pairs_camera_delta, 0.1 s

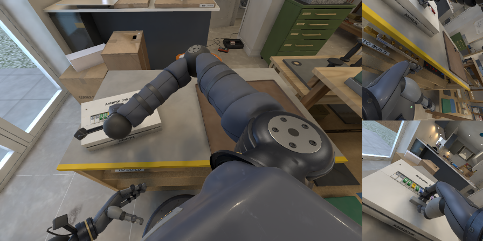R -260 2 577, -17 38 91, -36 -88 30, 9, tips 15 36 124, 24 60 125, 6 59 125, -10 43 56, -22 41 51. L -133 273 449, 98 3 20, 16 46 -87, 96, tips 15 12 123, 21 -106 124, 4 -106 125, -13 -107 122, -28 -104 102. Base. Head -43 53. Camera 546, 0 -61 -80

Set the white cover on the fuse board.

R: position x=+0 y=-2 z=+0 rotation rx=-1.0 ry=-0.3 rz=-0.4 grip=-9 thumb thumb_x=+1 thumb_y=+18 thumb_z=-7 index index_x=-2 index_y=-11 index_z=-4 middle middle_x=-1 middle_y=-13 middle_z=-7 ring ring_x=+0 ring_y=+0 ring_z=+0 little little_x=+0 little_y=+0 little_z=+0 | L: position x=+0 y=+0 z=+0 | base forward=+0 left=+0 turn_left=+0.0 | head pan=+0.1 tilt=+0.0
